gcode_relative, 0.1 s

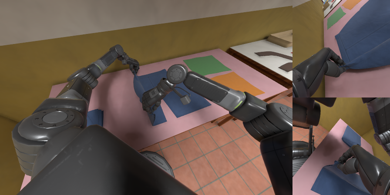R 285 153 980, 0 -1 -100, -75 66 -1, 0, tips 14 38 124, 21 51 126, 6 51 127, -13 47 122, -28 49 109. L 575 468 893, 0 0 -100, -82 57 0, 1, tips 16 -35 125, 22 -51 126, 4 -51 125, -13 -47 122, -28 -49 110. Base. Head 32 52. Camera 66 43 1410, 51 32 -79, 52 -85 -1

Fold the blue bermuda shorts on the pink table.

T1 G91 G1 X-1.0 Y0.9 Z0.2
T2 G91 G1 X-1.0 Y0.9 Z0.2 A0.0 B0.0 C0.0 S0.0
M100 (base) 2.8 -2.7 0.0
